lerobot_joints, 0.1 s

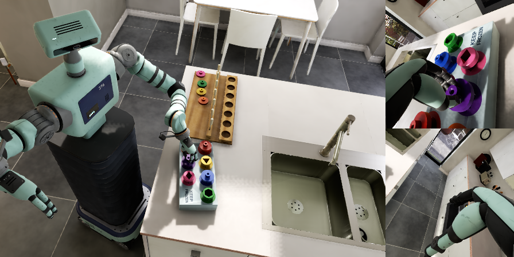R joints -18 106 70 92 148 -126 60, 309 -466 503, 1 0 -100, 100 0 1, 81, tips 13 -10 103, 18 89 104, 3 90 105. L joints 44 30 -42 112 61 -107 82, 464 68 100, 1 0 -100, -97 25 -1, 13, tips 12 -25 104, 20 -50 105, 5 -52 104. Torso joints 356. Base. Camera 728 -578 1160, -24 59 -77, 89 46 8
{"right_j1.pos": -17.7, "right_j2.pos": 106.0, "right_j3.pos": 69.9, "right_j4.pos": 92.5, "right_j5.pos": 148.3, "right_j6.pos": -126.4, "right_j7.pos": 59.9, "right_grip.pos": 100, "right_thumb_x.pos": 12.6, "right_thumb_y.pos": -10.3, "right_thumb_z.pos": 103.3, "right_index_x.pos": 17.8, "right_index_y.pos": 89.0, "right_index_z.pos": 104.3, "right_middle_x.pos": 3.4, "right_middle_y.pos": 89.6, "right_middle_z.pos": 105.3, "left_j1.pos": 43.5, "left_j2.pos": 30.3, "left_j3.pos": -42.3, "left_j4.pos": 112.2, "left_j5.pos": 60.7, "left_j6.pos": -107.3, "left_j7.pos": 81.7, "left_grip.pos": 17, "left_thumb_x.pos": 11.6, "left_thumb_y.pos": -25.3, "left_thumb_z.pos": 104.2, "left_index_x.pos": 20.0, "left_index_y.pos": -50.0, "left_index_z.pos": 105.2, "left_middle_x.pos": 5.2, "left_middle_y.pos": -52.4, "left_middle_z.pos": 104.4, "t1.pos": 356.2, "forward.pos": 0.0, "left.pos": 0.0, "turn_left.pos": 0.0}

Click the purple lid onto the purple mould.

{"right_j1.pos": -17.7, "right_j2.pos": 106.2, "right_j3.pos": 69.9, "right_j4.pos": 92.3, "right_j5.pos": 148.4, "right_j6.pos": -126.6, "right_j7.pos": 60.0, "right_grip.pos": 100, "right_thumb_x.pos": 12.6, "right_thumb_y.pos": -10.3, "right_thumb_z.pos": 103.3, "right_index_x.pos": 17.8, "right_index_y.pos": 89.0, "right_index_z.pos": 104.3, "right_middle_x.pos": 3.4, "right_middle_y.pos": 89.6, "right_middle_z.pos": 105.3, "left_j1.pos": 43.6, "left_j2.pos": 30.3, "left_j3.pos": -42.3, "left_j4.pos": 112.4, "left_j5.pos": 61.3, "left_j6.pos": -108.0, "left_j7.pos": 82.0, "left_grip.pos": 0, "left_thumb_x.pos": 12.1, "left_thumb_y.pos": -26.7, "left_thumb_z.pos": 103.7, "left_index_x.pos": 20.1, "left_index_y.pos": -49.5, "left_index_z.pos": 104.7, "left_middle_x.pos": 5.2, "left_middle_y.pos": -51.9, "left_middle_z.pos": 103.8, "t1.pos": 355.6, "forward.pos": -0.1, "left.pos": -0.1, "turn_left.pos": 0.0}
